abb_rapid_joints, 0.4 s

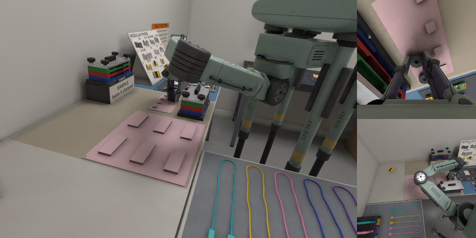R joints -5 105 82 123 -107 -88 40, 429 -334 22, 0 0 -100, 36 -93 0, 29. Torso joints 605. Base. Camera 867 466 381, -45 -76 -46, -88 47 9
MoveAbsJ [-5.3,105.2,82.0,123.4,-107.1,-88.2,40.0], vmax, fine, tool0;
g_MoveTo 29.4;
Set_torso [604.9];
Set_base [0.0,0.0,0.0];

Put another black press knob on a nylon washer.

MoveAbsJ [-5.4,106.4,79.3,122.3,-109.6,-90.1,40.0], vmax, fine, tool0;
g_MoveTo 23.7;
Set_base [0.0,-0.1,0.0];
